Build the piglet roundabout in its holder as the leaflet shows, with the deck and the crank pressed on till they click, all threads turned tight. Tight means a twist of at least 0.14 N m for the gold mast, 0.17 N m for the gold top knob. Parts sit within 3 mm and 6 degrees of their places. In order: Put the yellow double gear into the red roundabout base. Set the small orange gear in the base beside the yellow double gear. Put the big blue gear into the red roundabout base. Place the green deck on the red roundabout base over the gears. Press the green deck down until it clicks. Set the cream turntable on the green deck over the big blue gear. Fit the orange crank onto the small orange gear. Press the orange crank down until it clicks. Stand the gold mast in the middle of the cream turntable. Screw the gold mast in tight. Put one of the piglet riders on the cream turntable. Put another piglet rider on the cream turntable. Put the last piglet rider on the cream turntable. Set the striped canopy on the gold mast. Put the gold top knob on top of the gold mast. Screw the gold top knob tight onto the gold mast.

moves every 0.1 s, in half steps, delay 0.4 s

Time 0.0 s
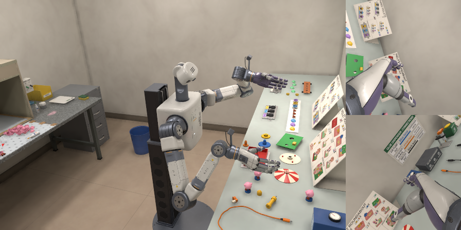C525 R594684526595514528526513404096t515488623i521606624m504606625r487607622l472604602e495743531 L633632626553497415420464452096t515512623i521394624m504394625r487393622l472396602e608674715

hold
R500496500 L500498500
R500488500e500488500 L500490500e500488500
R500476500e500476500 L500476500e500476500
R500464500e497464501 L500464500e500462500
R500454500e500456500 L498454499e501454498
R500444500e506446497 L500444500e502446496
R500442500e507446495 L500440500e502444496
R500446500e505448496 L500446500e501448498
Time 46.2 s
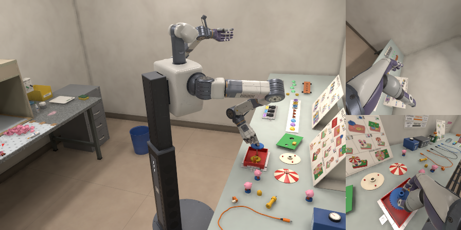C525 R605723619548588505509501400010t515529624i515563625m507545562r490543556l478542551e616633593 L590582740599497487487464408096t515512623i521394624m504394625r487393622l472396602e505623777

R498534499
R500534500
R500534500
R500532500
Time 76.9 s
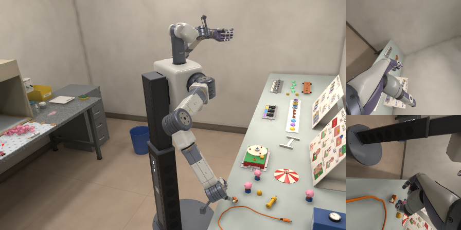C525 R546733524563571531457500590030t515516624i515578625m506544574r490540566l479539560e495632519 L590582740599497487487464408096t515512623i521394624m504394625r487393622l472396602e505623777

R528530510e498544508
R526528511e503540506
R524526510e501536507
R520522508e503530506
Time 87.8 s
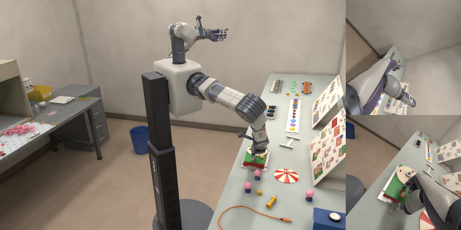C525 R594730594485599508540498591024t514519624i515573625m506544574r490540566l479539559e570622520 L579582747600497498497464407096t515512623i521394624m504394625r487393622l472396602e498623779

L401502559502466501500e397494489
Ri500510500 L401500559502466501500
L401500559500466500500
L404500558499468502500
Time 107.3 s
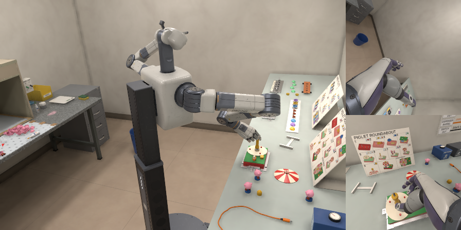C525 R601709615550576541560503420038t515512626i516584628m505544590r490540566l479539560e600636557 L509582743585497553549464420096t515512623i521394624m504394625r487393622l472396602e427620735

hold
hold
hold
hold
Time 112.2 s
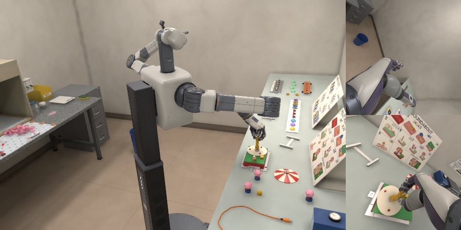C525 R606714620500600501573500432016t515532624i524562625m507563625r490541557l478541552e600636563 L509582743585497553549464420096t515512623i521394624m504394625r487393622l472396602e427620735

R502500501501616503500e497510510
R500500500501616503500t501510497i499494498m500495498
R500500500502616501500t501511497i499493498m500494498
R500500500500616500500
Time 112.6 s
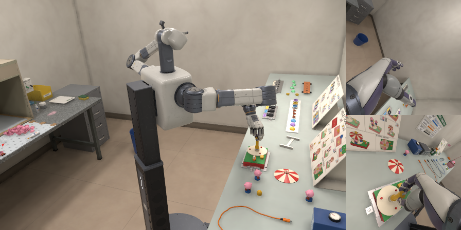C525 R606714620501600500515500401016t515532624i524563626m506563625r490542556l478542551e600631573 L509582743585497553549464420096t515512623i521394624m504394625r487393622l472396602e427620735

R500500500500616500500
R501500498502616501500e505512435
R501500498502614501500
R501500498502616501500
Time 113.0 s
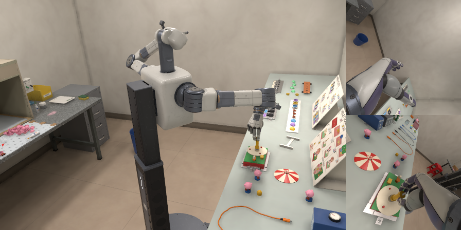C525 R606714620500600500443500418016t515532624i524562625m506563625r490543556l478542551e599634572 L509582743585497553549464420096t515512623i521394624m504394625r487393622l472396602e427620735

R500500500500616500500
R501500498500618500500t501509497i498494498m500496498
R499500497502616501500
R499500497502616501500
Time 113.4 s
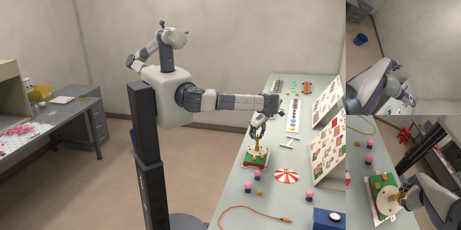C525 R606714620500600500402500479016t515532624i524562625m506562625r490543556l478542551e600637561 L510582743585497553549464420096t515512623i521394624m504394625r487393622l472396602e426620735

R499500497502614501500t502512497m500495498
R499500497500600500500t502514496i499492497m500493498
R498500499501584498500t502515495
R498500499501558498500
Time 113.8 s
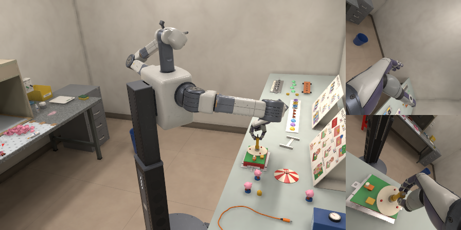C525 R606714620500600499415500552016t515531624i524562625m506562625r490543556l478542551e598637542 L509582743585497553549464420096t515512623i521394624m504394625r487393622l472396602e426620735

R498500499501536498500t502514496
R500500500500516500500
hold
Rt503513496i498493498m500494497
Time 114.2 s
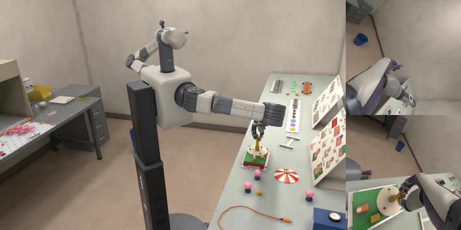C525 R606714620500600500465500594015t515532624i524562625m506562625r490543556l478542551e594633527 L509582743585497553549464420096t515512623i521394624m504394625r487393622l472396602e426620735

R500500500500500500500
Rt503512497m500495498
Rt501506498i500496499m500497499
R499500497500502500500t499500500i501500500m500500501
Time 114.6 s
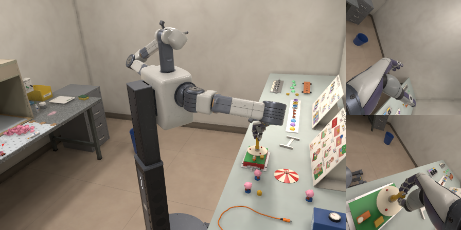C525 R606714620500600500481500598015t514531624i524561625m506562625r490543556l478542551e594631525 L509582743585497553549464420096t515512623i521394624m504394625r487393622l472396602e426620735

Rt500498500i500502500m500502500
R499500497500498500500t500496500i500504500m500504500
R501500498500484500500
R501500498500466500500t500498500m500502500
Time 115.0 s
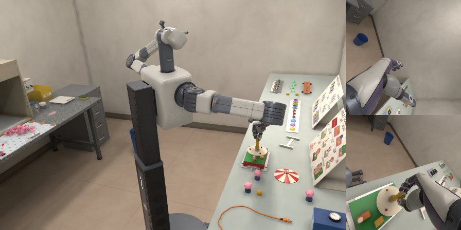C525 R606714620500600500481500598016t515531624i523562625m506562625r490543556l478542551e594631525 L509582743585497553549464420096t515512623i521394624m504394625r487393622l472396602e426620735

R500500500500440500500
R501502503500408500500i500501500m500501500r500499502l500499501
R501500503500386500500m500501500
R501500503500376500500
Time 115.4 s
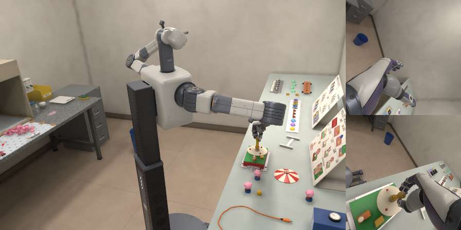C525 R606714619500600500478500598024t515527624i524565625m506566625r490543556l478542551e594632525 L509582743585497553549464420096t515512623i521394624m504394625r487393622l472396602e426620735

R501500503500376500500t500499500i500501500r500499502l500500502
R500500504498376499500r500498503l501498503
R501498503498374499500r500499506l501499505
R499498502498374499500
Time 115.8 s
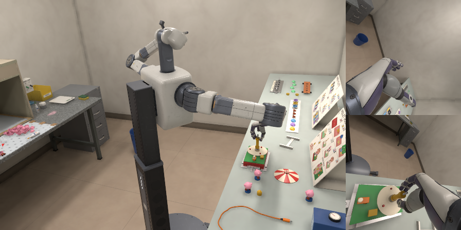C525 R606714619500600500433500574025t515527624i524567625m506567625r490542557l478541552e596637534 L509582743585497553549464420096t515512623i521394624m504394625r487393622l472396602e427620735

R499500502498374499500l500500503
R499500502496376498500i500501500r500500502
R502500501497374496500r500500502l500500502e498474569
R502500501499374497500
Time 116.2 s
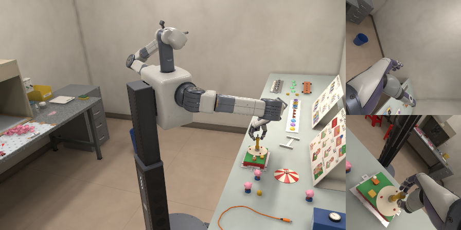C525 R606714620500600501400500503027t515526624i524568625m506568625r490540561l479539555e599639554 L509582743585497553549464420096t515512623i521394624m504394625r487393622l472396602e427620735

R500500500499374497500
R500500500499376497500
R500498500499376497500
R498500499498376499500
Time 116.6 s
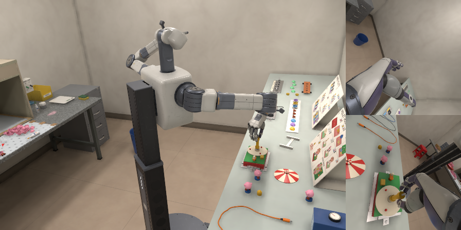C525 R606714620500600501436501423027t515526624i524568625m506568625r490540565l478539559e599635571 L509582743585497553549464420096t515512623i521394624m504394625r487393622l472396602e427620735

R498500499498376499500
R498500499498376499500e505454473
R498500499500376500500
R499500497500376500500
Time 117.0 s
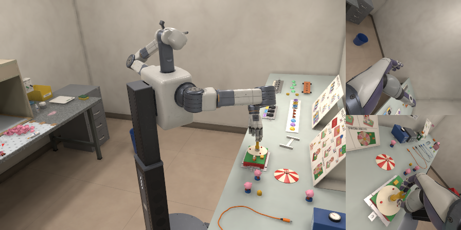C525 R606714620500600501512501401027t515526624i524569625m506568625r490540566l478539560e600629573 L509582743585497553549464420096t515512623i521394624m504394625r487393622l472396602e427620735

R499500497500376500500e504474423
R499500497500376500500e502486397
R499500497503392499500t500503501i500495500m500495500e497504390
R499500497503416499500e492518403
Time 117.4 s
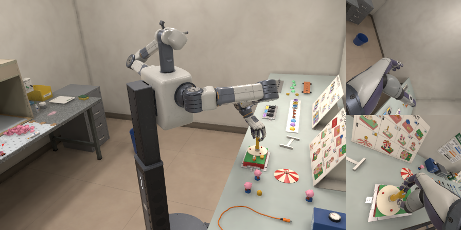C525 R606714620500600500573500432027t515526624i524569625m506568625r490540566l478539560e600623569 L509582743585497553549464420096t515512623i521394624m504394625r487393622l472396602e427620735

R501498498501446498500t500504500i500495500m500495500e491522430
R502500501500468500500t501503499i499498499m500498499
Rt501511496i499494498m500495497r500500498l501500498
R499500502502504501500t502519494i498490497m500492496r500500497
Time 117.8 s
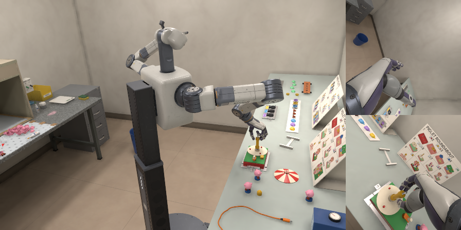C525 R606714619500600500600500504026t515526624i524567625m506567625r490540566l478539560e601619553 L509582743585497553549464420096t515512623i521394624m504394625r487393622l472396602e427620735

R499500502502524501500t503524491i498487496m499489495l501500497
R499498502500548500500t503525490i498486495m499488495r500500497
R501498503500574500500i498485495m499487495r500500497l500500498
R501498503500600500500t504523491m500489495l500500498
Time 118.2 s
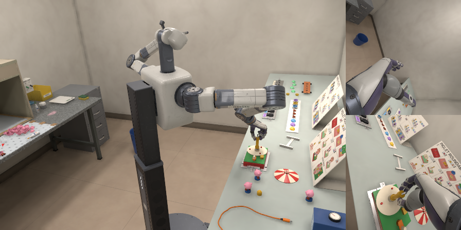C525 R606714619500600500595500531017t515531624i524565625m506562625r490540565l479539559e599622543 L510582743585497553549464420096t515512623i521394624m504394625r487393622l472396602e427620735

R501500503500614500500t504521492i498487496m500490496r500500497l500500498e504536583
R501500503500620500500t504518494i498490497m501492497l500501498e500528586
R501500503498620499500t503515495i498491498m501494498r499501497l500501498
R502500501497620501500t503512496i498493498m500495498l500501498e494526563
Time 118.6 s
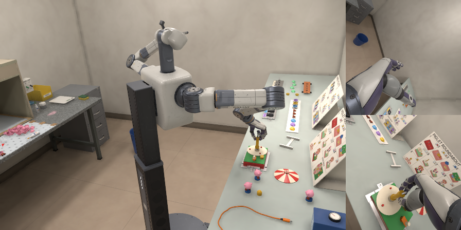C525 R606714619500600500600500505014t514534623i524564625m505561624r491540562l479540556e600624548 L509582743585497553549464420096t515512623i521394624m504394625r487393622l472396602e427620735

R502500501499620502500t503510497m500496498l500501498e494512560
R503500499499622502500t503508498i498494498m500497499r500501498e495490554
R502500501500620500500t503508498m500498499l500501499e495494540
R502500501500620500500t503510497m500497499r500501499
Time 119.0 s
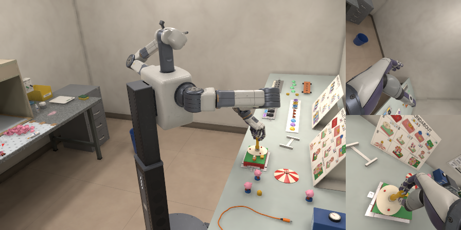C525 R606714620500600501571500429014t514533623i525564625m506561625r490541558l479541553e600632566 L509582743585497553549464420096t515512623i521394624m504394625r487393622l472396602e427620735

R503500499500620500500t503511497r500502499
R501500498499620502500t503512497i499493498
R502500496500618500500t503513496m500496498
R502500496502618501500
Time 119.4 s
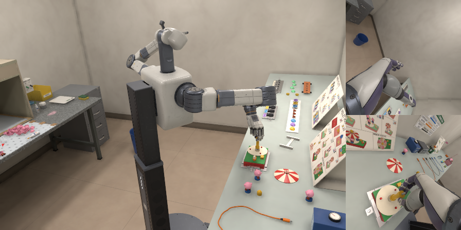C525 R606714620500600500511500401015t514532624i524563625m506561625r490542556l478542551e600631573 L509582743585497553549464420096t515512623i521394624m504394625r487393622l472396602e427620735

R502500496502618501500t503512496i498493498
R502500496502618501500e504508428
R500500496500618500500e499512411
R500500496500618500500
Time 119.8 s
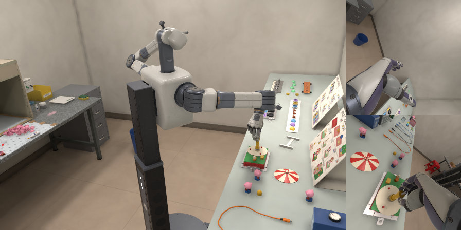C525 R606714620500600500438500421015t515532624i524563625m506561624r490543555l478542551e599637571 L509582743585497553549464420096t515512623i521394624m504394625r487393622l472396602e427620735

R500500496500618500500t504514496i498492498
R498500495502618501500t504515496m500495499
R498500495503618499500
R497500494503620499500
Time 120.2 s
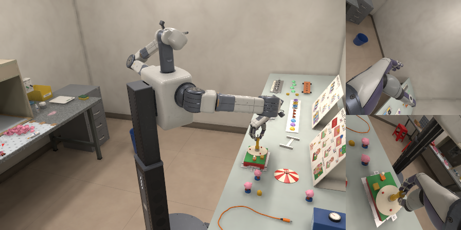C525 R607714620500600500401500486015t514532623i524563625m506561624r490543555l478542551e600639559 L509582743585497553549464420096t515512623i521394624m504394625r487393622l472396602e427620735

R496500495501610498500t504512496m500496498
R495500497501596498500t504510497i499494498m500497498
R495500497503570499500t504508498m500498499
R496500498503548499500t504507498i499495498
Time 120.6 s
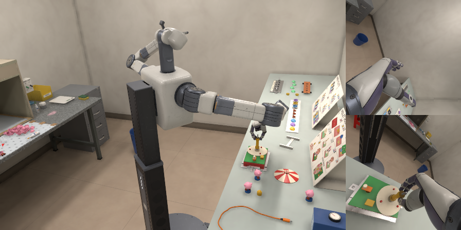C525 R607714620500600500419500559015t514532624i523564625m506561625r490543555l478542551e597640539 L509582743585497553549464420096t515512623i521394624m504394625r487393622l472396602e427620735

R496500498501526498500t504508498i499494498
Rt504509498i499493498m500497499
Rt503511497i499492498m500496499
R496500500500498500500
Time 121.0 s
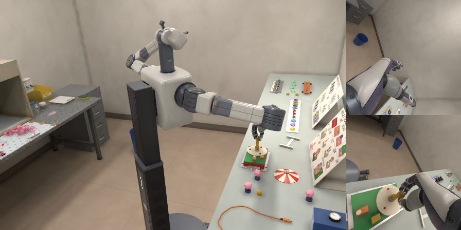C525 R607714619500600500470500595015t514532624i524564625m506561625r490543555l478542551e593637525 L509582743585497553549464420096t515512623i521394624m504394625r487393622l472396602e427620735

hold
Rt503510497
Rt502507498i499494498m500498499
R494500499501500498500t501502500i500498500m500499500
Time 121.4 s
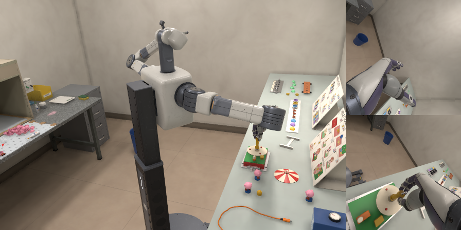C525 R607714619500600500482500598015t515533624i524564625m506561625r490543555l478542551e592636523 L510582743585497553549464420096t515512623i521394624m504394625r487393622l472396602e427620735

R492500498t500499500i500501500m500501500
R492500498501498498500t500497500i500503500m500503500
R494500499500490500500t500496500i500505500m500505500
R496500500500474500500i500503500
R497500501498454499500i500501500
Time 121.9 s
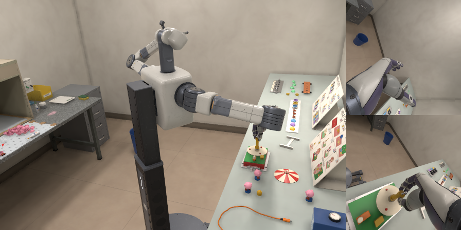C525 R607714619499600500482500598016t515532624i524564625m506561625r490543555l478542551e592636523 L510582743585497553549464420096t515512623i521394624m504394625r487393622l472396602e427620735

R500502500499422497500t501499500m500502500r500499502l500499501
R502502501501396498500t501498500r500498504l501498503
R503500504500380500500m501501500r500497505l501498506
R500500504499374502500r500499506l500500504
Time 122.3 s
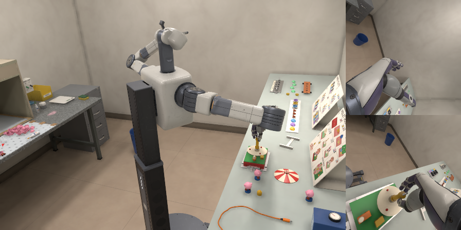C525 R606714619499600500476499597024t514528624i524569626m505566625r490543555l478542551e592636524 L509582743585497553549464420096t515512623i521394624m504394625r487393622l472396602e427620735

R500498504500374500500r500499503l500499502e524502619
R501498503500374500500t500499500r500500502l500500502
R502498501498374499500r500500502
R500500500496374498500r500500502
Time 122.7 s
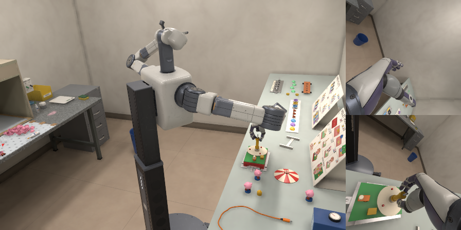C525 R606714619500600500426500567027t515526624i524568626m506568625r490541559l479540554e596641535 L509582743585497553549464420096t515512623i521394624m504394625r487393622l472396602e427620735

R499500502497374496500r500500502l500500501
R499500502499374497500r500500502
R502500501499374497500
R500500500498376499500l501499501e500458547
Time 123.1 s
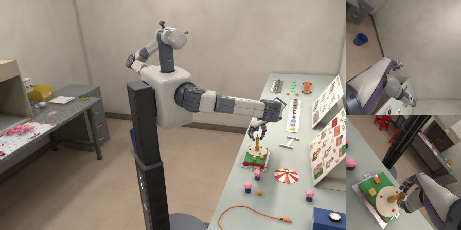C525 R606714620499600501400500494028t515526624i524568626m506568625r490540563l478540558e599641555 L509582743585497553549464420096t515512623i521394624m504394625r487393622l472396602e427620735

R500500500497374496500e502444539
R500498500499374497500
R498500499499374497500
R498500499498376499500
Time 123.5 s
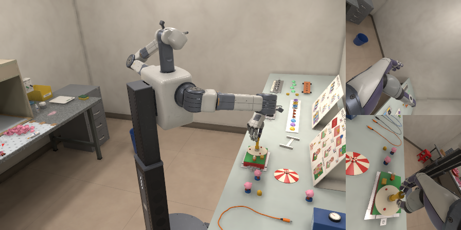C525 R605714620499600501436501423028t515525624i524568626m506568625r490540566l478540559e599638569 L509582743585497553549464420096t515512623i521394624m504394625r487393622l472396602e427620735

R499500497498376499500
R499498497500376500500
R498500499500376500500
R498500499500376500500e505466435
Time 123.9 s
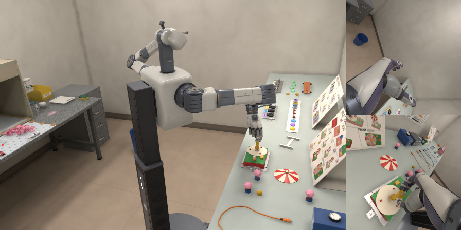C525 R605714620500600501512501401028t515525624i524568626m506568625r490540566l479539559e600629573 L509582743585497553549464420096t515512623i521394624m504394625r487393622l472396602e427620736

R498500499500376500500e502476418
R499498497500382500500t500504500i500494500m500495500e499496394
R499500497501402498500e496514392
R501500498503428499500t500504500i499499500m500501500e492518412
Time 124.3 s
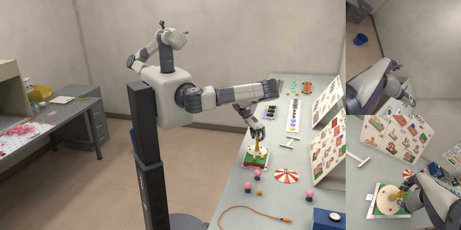C525 R605714620500600500580500440028t515525624i524568626m506568625r490540566l479539559e600622568 L509582743585497553549464420096t515512623i521394624m504394625r487393622l472396602e427620735

R500502500502458501500t500503501m500502500e493518440
R499500502502478501500t500505499i499493499m500496499r500500499
R499500502500498500500t502516494i499486496m499488496r500500497l500500498e498518483
R500500500500512500500t503526489i498482494m499484494e498522495
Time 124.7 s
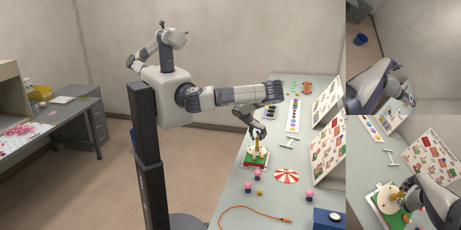C525 R605714619500600499599500511022t515528624i525566626m506565625r490540566l479539559e600620551 L509582743585497553549464420096t515512623i521394624m504394625r487393622l472396602e427620735

R500502500500538500500t502519493i498488496m500490496r500500497l501500497
R500500500502562501500t502515495i498490497m500492497r500500497
R499500502500588500500l501501497
R499500502500606500500t502514495m500493497r500500497e506532584
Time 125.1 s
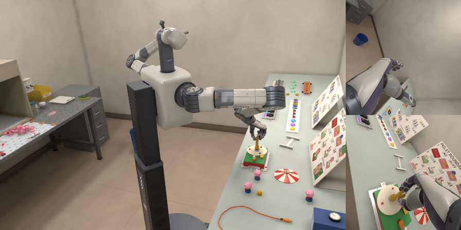C525 R605714619500600500595500531016t515532624i524564626m506563625r490540565l479539559e599622543 L509582743585497553549464420096t515512623i521394624m504394625r487393622l472396602e427620735

R499500502500618500500t502512496i498491497l500500498e503528590
R499500502500620500500t502511496m500494497r500500497l500500498
R497500501499620502500i498492498m500494498l500500498e495524574
R498500499497620501500r499501498l500501498e495502570
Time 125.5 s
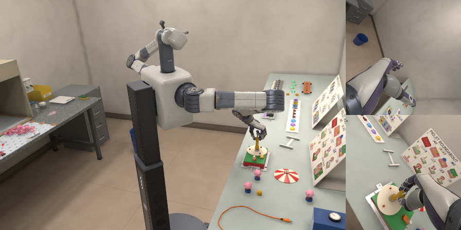C525 R605714619500600501600500497015t515533623i524563625m506562625r490540561l479539555e600628549 L510582743585497553549464420096t515512623i521394624m504394625r487393622l472396602e427620735

R500498500497620501500t501514495i498491497e495484565
R500498500497620501500m499494497l500501499e495480554
R500498500500618500500r500501499l500501499
R498498499502620501500e498514512
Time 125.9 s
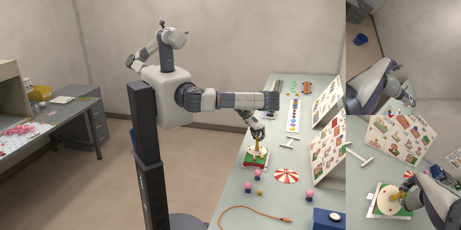C525 R605715620500600501571501429015t515532623i524563625m506562624r491540558l479540553e600634563 L509582743585497553549464420096t515512623i521394624m504394625r487393622l472396602e427620735

R499500497502620501500t502516495i499491497m500493497r500502499
R501500498501620503500t502518494i499490497
R501500498499618502500
R499500497500618500500i498491497
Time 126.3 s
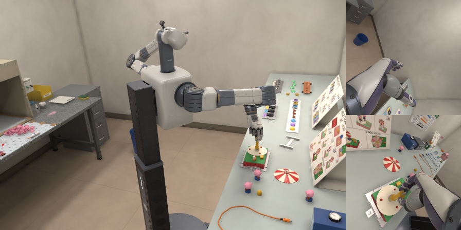C525 R606714620501600500501500400015t515532623i524563625m506562624r490541557l478541551e599631573 L510582743585497553549464420096t515512623i521394624m504394625r487393622l472396602e427620735

R499500497500618500500t503517494
R500500496502618501500t503516495m500494498
R500500496502618501500i498492498
R498500495503620499500
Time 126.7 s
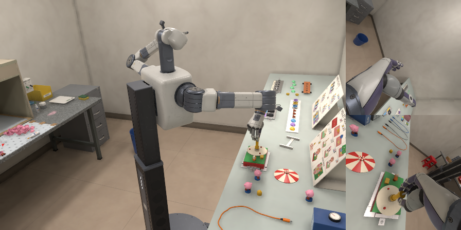C525 R606714620500600500431500427015t514532623i524562625m506562624r490543556l478541551e599636570 L510582743585497553549464420096t515512623i521394624m504394625r487393622l472396602e427620735

R497500496503618499500
R497500496502620501500t503514496
R497500496502618501500t503513496i499493498m500495498
R496498498501614498500
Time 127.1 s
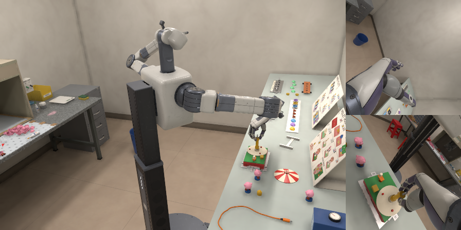C525 R606715620500600500400500496015t514532623i524562625m506562625r490543556l478541551e599639556 L510582743585497553549464420096t515512623i521394624m504394625r487393622l472396602e427620735

R495498497501602498500t504513496i499494498
R495498497503584499500m500495498
R495498497503558499500t504512497
R496498498503536499500
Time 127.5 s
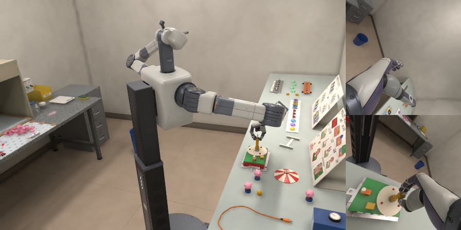C525 R606715619500600499425500567015t514531623i523562625m506562625r490543556l478541551e597639537 L509582743585497553549464420096t515512623i521394624m504394625r487393622l472396602e427620735

R496500498501516498500
R496500498
hold
hold
